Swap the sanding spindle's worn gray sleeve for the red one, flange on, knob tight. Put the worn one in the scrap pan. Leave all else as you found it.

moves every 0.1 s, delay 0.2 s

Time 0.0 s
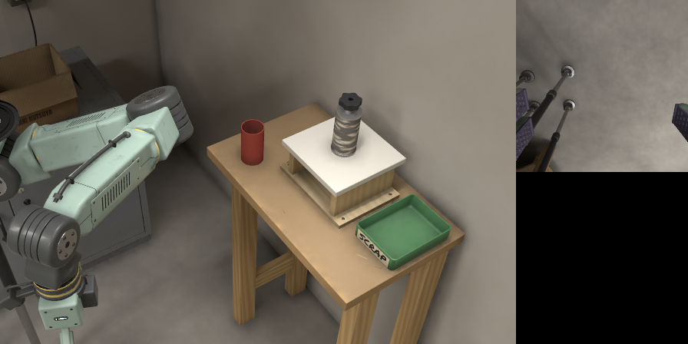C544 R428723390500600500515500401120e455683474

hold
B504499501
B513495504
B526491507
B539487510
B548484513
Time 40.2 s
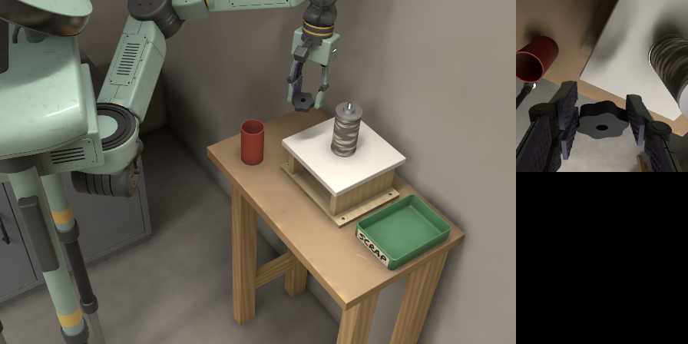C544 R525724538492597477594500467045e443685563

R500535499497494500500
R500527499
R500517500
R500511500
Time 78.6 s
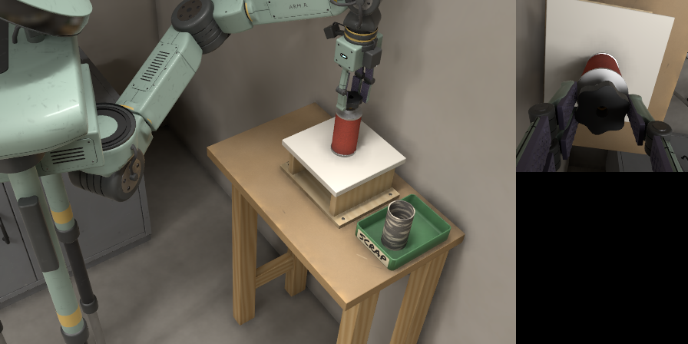C544 R548711529500600500413500450045e468685554

R499501501500556501500e502504501
R499501501500556500500e500499500
R499501501500556500500e499498500
R500501501500556500500e502504501
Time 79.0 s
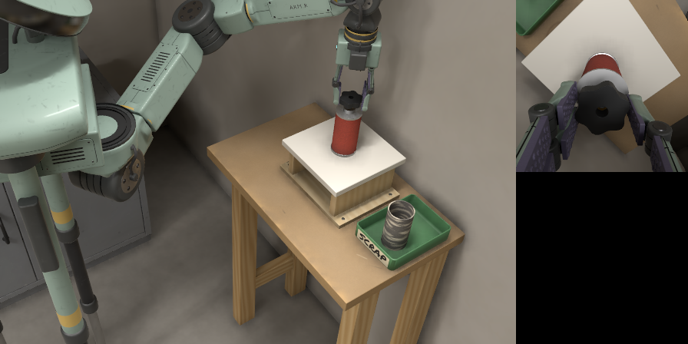C544 R548711529500600500405501533045e468685554

R500501501500556500500e499499500
R500501501500555500500e498499500
R500501501500548500500
R500501501500540500500e504506501
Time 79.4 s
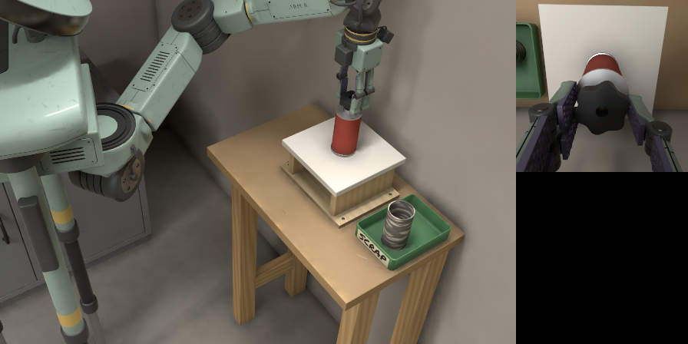C544 R548711529500600500462500592045e468685554

R500501501500524500500
hold
R500501501500501500500
hold
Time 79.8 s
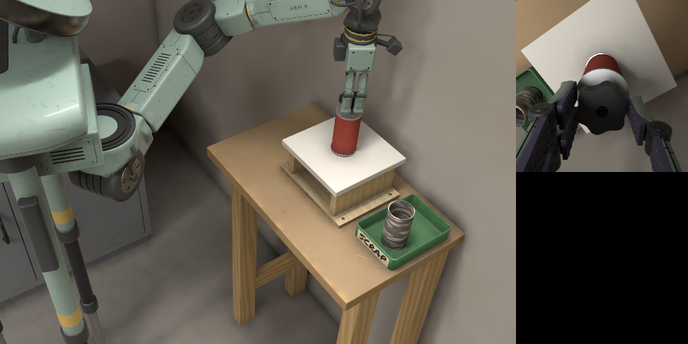C544 R548711529500600500499500600045e469687554

R500501501500499500512
R500501501500494500500
R500500501500486500500
R500499499500472500500
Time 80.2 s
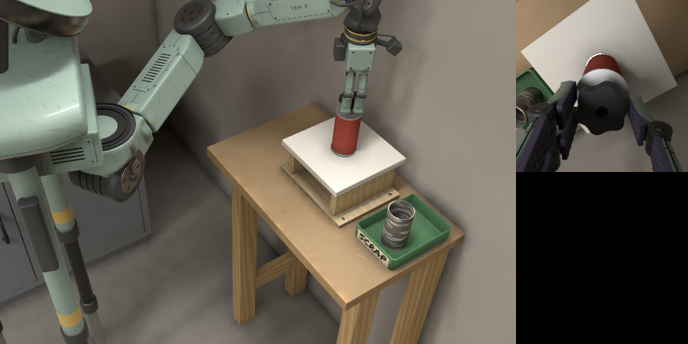C544 R548711529500600500496500600051e469687554

R500500499500459500500e495490498
R500500500500450500500
R500499500500446500500e494487497
R500500500500443500500
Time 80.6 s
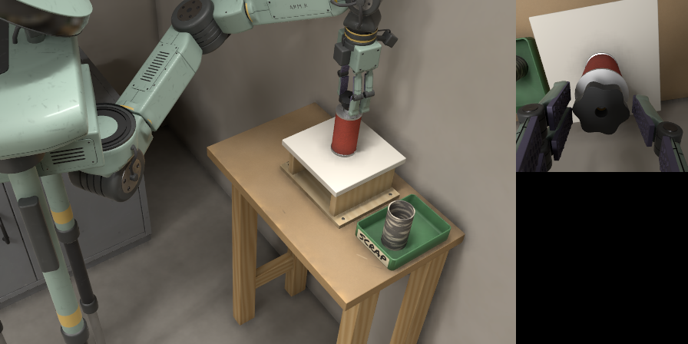C544 R547711529500600500443500582057e467684553

R499500500500443500500e493486497
R500500500500444500500
R500499500500442500500e494485495
R500500500500443500500e498494498
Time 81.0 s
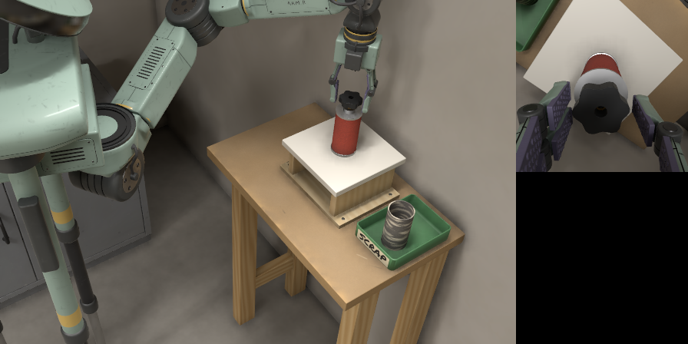C544 R547711529500600500400500499057e465678552

R500500500500444500500
R500501500500444500500e501501500
R500500500500444500500
R500500500500443500500e501501500
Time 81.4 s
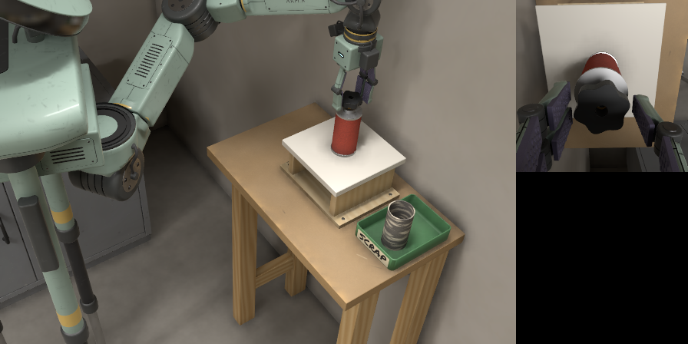C544 R547711529500600500428500431057e464676551

R500500501500443500500
R500500500500443500500e501502501
R500499500500443500500
R500500500500443500500e500499499
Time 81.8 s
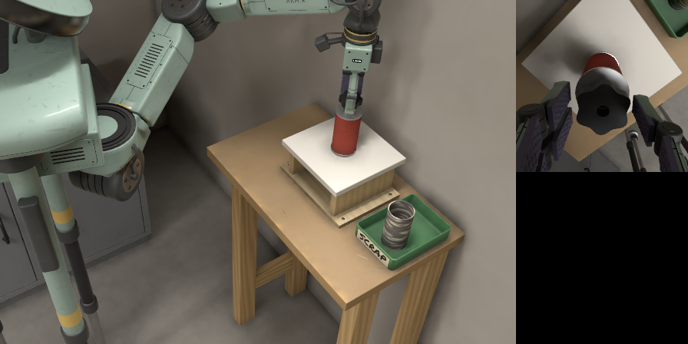C544 R547711529500600500517500402057e464676551

R500500500500443500500e500501500
R500500500500443500500e501501500
R500500500500443500500e501501500
R500500500500443500500
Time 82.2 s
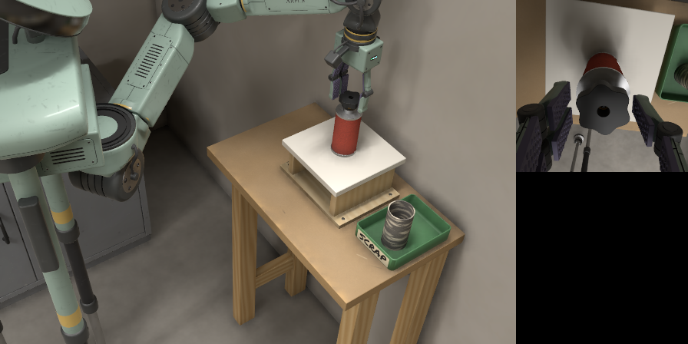C544 R547711529500600500586500449057e464676551

R500500500500443500500e500500500
R500500500500443500500
R500500500500445500500e501502501
R500500500500450500500
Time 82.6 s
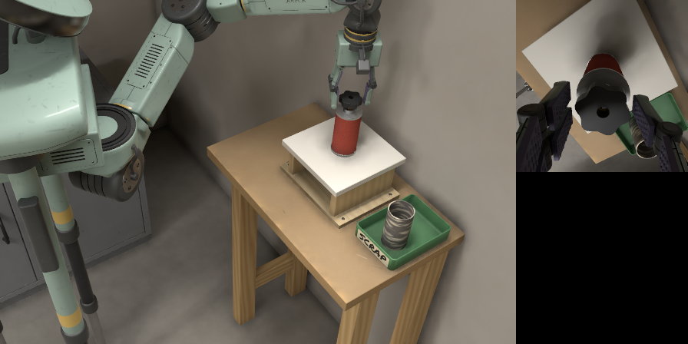C544 R548711529500600500598500522057e464675551

R500500500500459500480
R500500500500479500500
R500500500500500500500
R500501500500522500500
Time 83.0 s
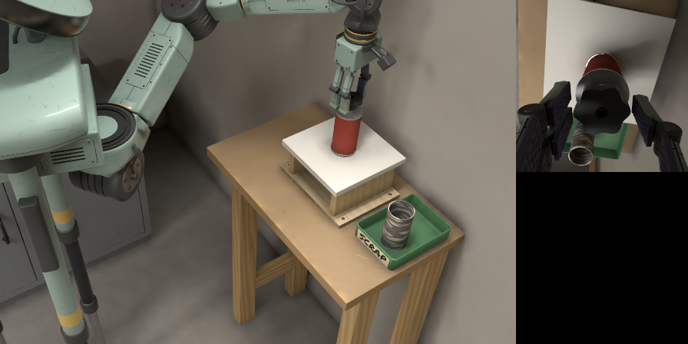C544 R548711529500600500570500571048e463675550

R500501500500540500500e504510504
R500501500500552500500
R500501500500558500500e506514505
R499501499500558500500
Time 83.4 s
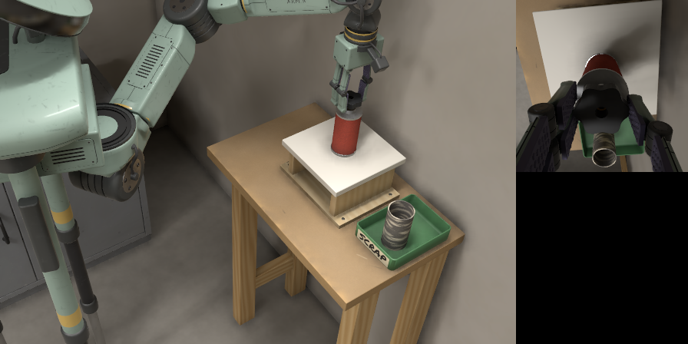C544 R548711529500600500599500517046e465679552

R499501499500559500500e506513504
R499501500500560500500
R499501500499561500500e505512503
R499501500499560501500e499501500
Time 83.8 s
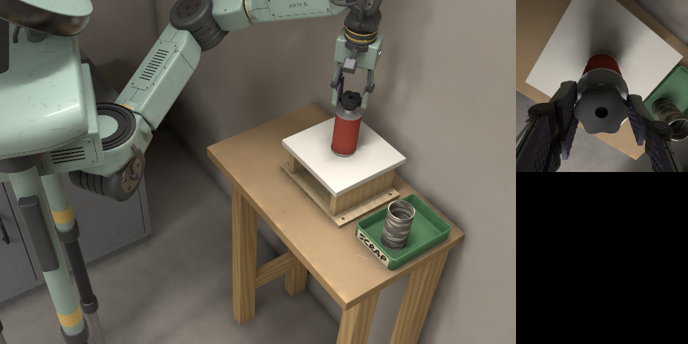C544 R548711529500600501583500444046e468684554

R498501500500559500500e500499500
R498501500500559500500e499501501
R498501501500560501500e499499500
R498501501500559501500e501503501
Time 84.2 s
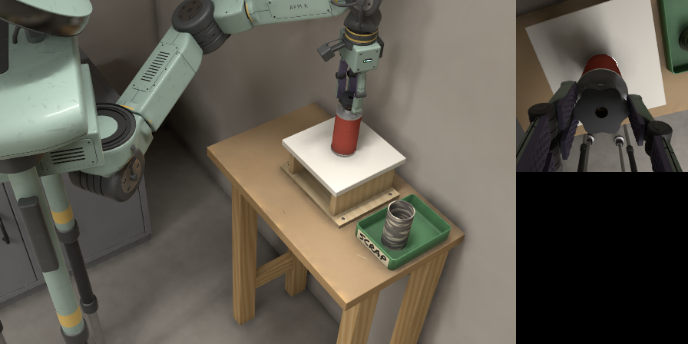C544 R548711529501600500507500400046e468685554

R498501501500560501500e499499500
R499501501500559501500e499499500
R499501501500559500500e500502501
R499501502500560500500e499499500
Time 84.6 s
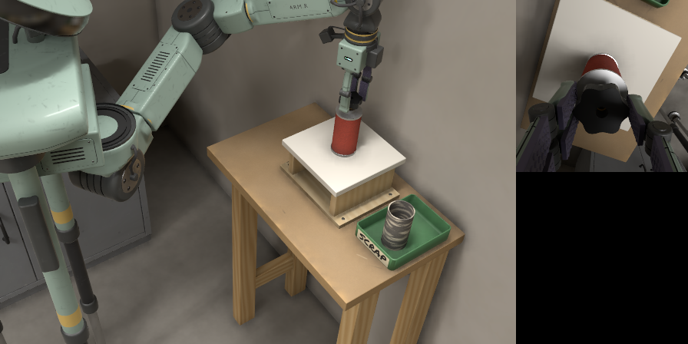C544 R548711529500600500428500431046e468685554

R499501502500559501500e500501500
R499501502500559500500e499498500
R500501502500559500500e499499500
R500501502500558500500e502502500
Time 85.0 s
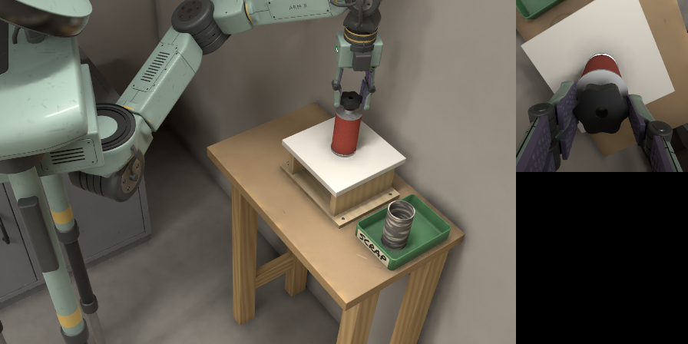C544 R548711529500600500403500526046e468685554

R500501502500558500500e499499500
R500501501500559500500e500500500
R500501501500559500500
R500501501500551500500e505510502
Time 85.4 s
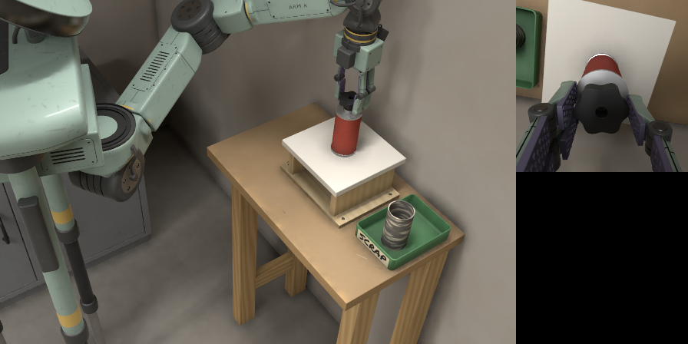C544 R547711529500600500448500586046e468685554

R500501501500540500500
R500501501500524500500
hold
hold
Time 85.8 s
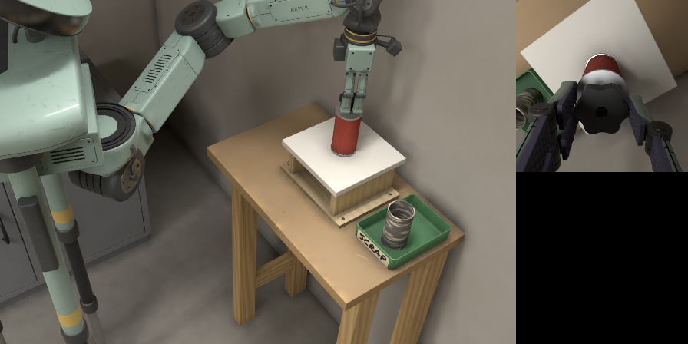C544 R547711529500600500506500600046e470689554

hold
R500501500500494500511
R500501500500486500500e497496500
R500501500500472500500
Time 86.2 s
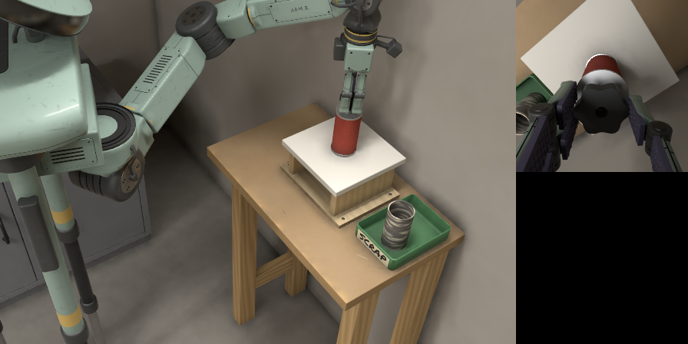C544 R547712529500600500501500600047e470689554

R500499500500458500500e495491499
R500499500500449500500
R501500500500445500500e494487497
R501500500500442500500
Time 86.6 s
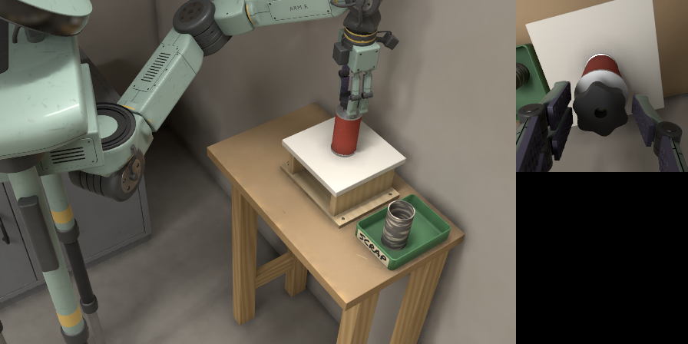C544 R547711529500600500449500586057e468686554

R500499500500443500500e493486497
R499500500500442500500
R500500500500443500500e493486496
R500500500500443500500
